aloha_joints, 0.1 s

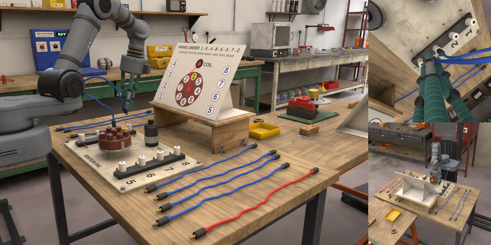R joints 10 -33 28 92 -14 83 78, 508 145 156, -21 8 -98, -97 -14 19, 20. Torso joints 732. Base. Camera -46 -970 446, 58 76 -29, 79 -61 -1
[0.178, -0.574, 0.481, 1.602, -0.252, 1.450, 1.353, 0.15, 0.732, 0.000, 0.000, 0.000]

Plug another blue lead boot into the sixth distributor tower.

[0.238, -0.496, 0.476, 1.602, -0.325, 1.675, 1.294, 0.00, 0.732, 0.000, 0.000, 0.000]
